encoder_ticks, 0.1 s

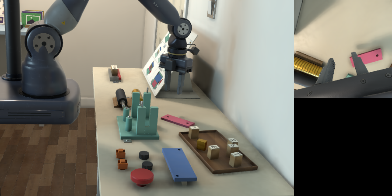R joints -5 41 90 1 50 -38, 509 44 92, 0 1 -100, 68 -73 0, 43. Torso joints 484. Base. Camera 178 -1232 490, 17 93 -32, 98 -16 7
1987,2509,3069,2054,2613,1619,43,484,0,0,2048

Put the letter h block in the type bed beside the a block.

2059,2531,3028,2050,2634,1612,43,484,0,0,2048
